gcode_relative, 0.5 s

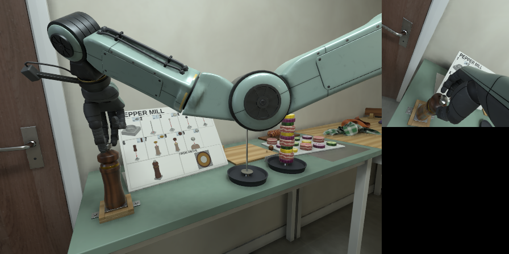R 809 138 204, 0 0 -100, 51 -86 0, 36, tips 20 28 149, 31 83 150, 8 84 150, -13 48 80. Base. Camera 404 488 325, 40 -90 -19, -92 -39 -6

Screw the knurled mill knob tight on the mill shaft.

G91 G1 X-0.3 Y-1.2 Z-1.8 A0.2 B-0.1 C40.7 S36.4
